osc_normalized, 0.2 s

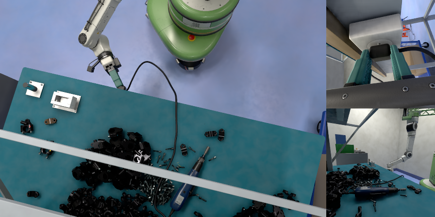R 589 287 665, 8 100 0, -1 0 -100, 37. Camera 549 626 1768, -6 -14 -99, -85 52 -2

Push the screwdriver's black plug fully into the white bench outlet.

[0.006, 0.010, -0.006, 0.010, -0.018, -0.017, 0.46]
